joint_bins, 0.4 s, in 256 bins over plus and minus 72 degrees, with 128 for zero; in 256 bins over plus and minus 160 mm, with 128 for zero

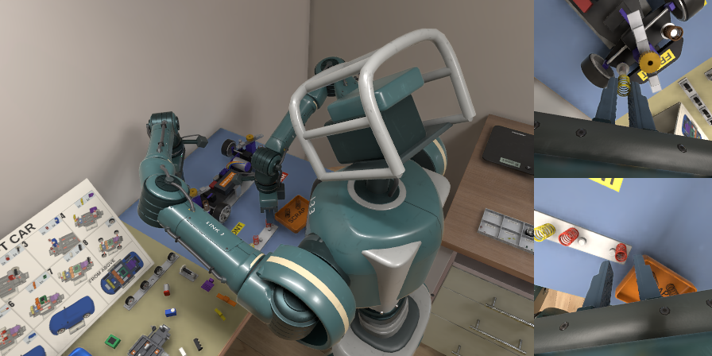R joints 102 28 -115 121 -91 69 52, 345 -82 58, 0 -1 -100, 62 -78 0, 28. L joints 103 2 -113 51 114 -81 84, 581 27 144, 0 0 -100, -64 77 0, 15. Torso joints 432. Base. Camera -125 494 938, 45 -55 -70, -80 -60 -4

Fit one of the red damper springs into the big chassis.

127 127 128 126 127 127 127 64 127 127 128 127 128 128 127 0 128 128 128 128
